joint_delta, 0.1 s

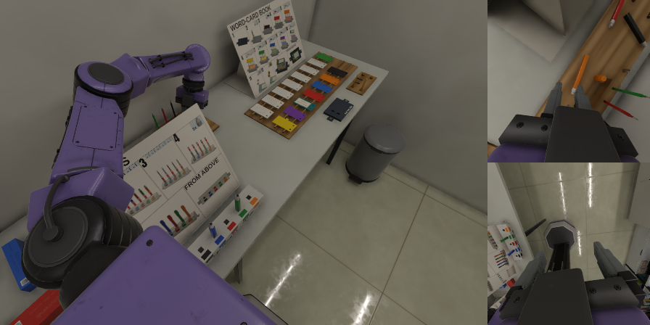R joints 170 40 42 113 -2 -107 80, 380 -187 416, 0 0 -100, 0 -100 0, 94. L joints 99 57 52 53 -29 -114 -129, 474 539 93, -40 -6 -91, -36 93 10, 28. Torso joints 767. Base. Head 36 54. Camera 109 43 674, 48 35 -81, 59 -81 0

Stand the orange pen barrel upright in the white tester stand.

R500500500500500500500500 L487559521535437567347500 B500500500 E499500
